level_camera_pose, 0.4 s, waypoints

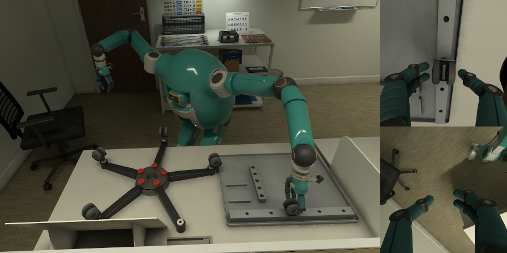R -535 680 1433, -1 100 -1, 88 0 -48, 38, tips 0 -28 146, 12 27 147, -12 27 146. L 362 787 627, 7 100 1, 2 0 -100, 56, tips 0 37 146, 12 -36 147, -12 -36 147. Base. Camera 872, -2 56 83, 100 3 0
R366670608499600499588500452038t500500500i500500500m500500500 L591697407507600501502500400056t500500500i500500500m500500500 B500500500

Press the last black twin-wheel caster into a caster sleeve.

L590697407507600500502500400049t500495500i500505500m500505500
